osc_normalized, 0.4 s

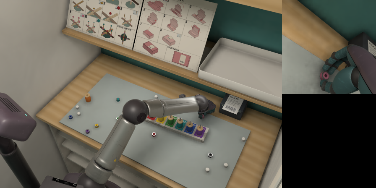R 646 -359 29, 0 0 -100, 97 -26 0, 18, tips 15 29 125, 24 62 126, 7 62 125, -10 41 66, -22 39 60. Base. Camera -416 -421 1277, 65 24 -72, 31 -95 -4

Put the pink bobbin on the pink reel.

[-0.001, 0.007, -0.002, 0.000, 0.000, 0.000, 0.99, 0.007, 0.053, -0.014, -0.005, -0.031, -0.011, -0.006, -0.024, -0.007, 0.000, 0.000, -0.016, 0.003, -0.001, -0.013, 0.000, 0.000, 0.000]
